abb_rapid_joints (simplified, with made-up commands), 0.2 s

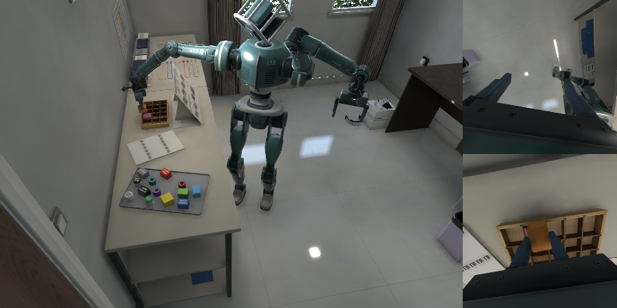R joints 28 94 -80 50 -49 56 -1, 178 -761 911, -1 -1 -100, -83 -56 2, 37. L joints 140 -10 110 108 44 72 99, 317 477 1214, 0 0 -100, 0 -100 0, 110. Torso joints 499. Base. Camera 1512 341 1984, -69 -24 -68, -33 94 0
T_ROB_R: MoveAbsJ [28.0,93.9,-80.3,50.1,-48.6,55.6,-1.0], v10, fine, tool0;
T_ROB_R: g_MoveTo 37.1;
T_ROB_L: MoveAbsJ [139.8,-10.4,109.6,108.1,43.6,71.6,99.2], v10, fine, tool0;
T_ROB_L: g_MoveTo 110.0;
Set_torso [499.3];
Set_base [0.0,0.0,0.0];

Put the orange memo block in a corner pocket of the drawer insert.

T_ROB_R: MoveAbsJ [27.9,94.0,-80.6,50.0,-48.0,55.5,-1.4], v400, fine, tool0;
T_ROB_R: g_MoveTo 0.0;
T_ROB_L: MoveAbsJ [140.0,-10.5,109.6,108.4,43.5,71.5,99.0], v200, fine, tool0;
Set_base [-32.7,-18.7,-2.0];
